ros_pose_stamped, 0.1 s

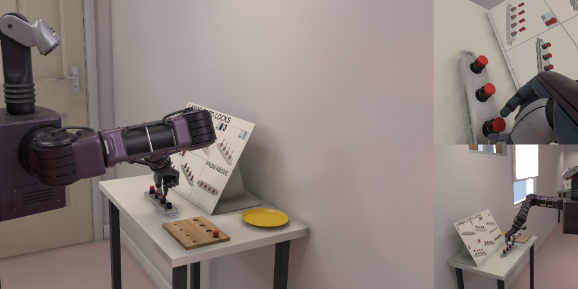R 483 91 43, 0 0 -100, 82 57 0, 13, tips 13 21 105, 13 57 106, 5 37 62, -8 34 55, -18 33 50. Base. Camera -299 -1129 583, 61 75 -25, 78 -63 2
pose: {position: {x: 0.4830, y: 0.0909, z: 0.0431}, orientation: {x: 0.465, y: 0.885, z: 0.000, w: 0.000}}
gripper: {position: 0.0133}
thumb: {thumb_x: 0.0126, thumb_y: 0.0211, thumb_z: 0.1048}
index: {index_x: 0.0126, index_y: 0.0573, index_z: 0.1056}
middle: {middle_x: 0.0054, middle_y: 0.0368, middle_z: 0.0619}
ring: {ring_x: -0.0080, ring_y: 0.0342, ring_z: 0.0552}
little: {little_x: -0.0182, little_y: 0.0325, little_z: 0.0496}
base: {forward: 0.0000, left: 0.0000, turn_left: 0.000}

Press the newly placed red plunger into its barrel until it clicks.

pose: {position: {x: 0.4830, y: 0.0908, z: 0.0432}, orientation: {x: 0.465, y: 0.885, z: 0.000, w: 0.001}}
gripper: {position: 0.0050}
thumb: {thumb_x: 0.0126, thumb_y: 0.0271, thumb_z: 0.1048}
index: {index_x: 0.0126, index_y: 0.0513, index_z: 0.1056}
middle: {middle_x: 0.0054, middle_y: 0.0369, middle_z: 0.0620}
ring: {ring_x: -0.0081, ring_y: 0.0342, ring_z: 0.0553}
little: {little_x: -0.0181, little_y: 0.0325, little_z: 0.0496}
base: {forward: 0.0001, left: 0.0000, turn_left: 0.000}
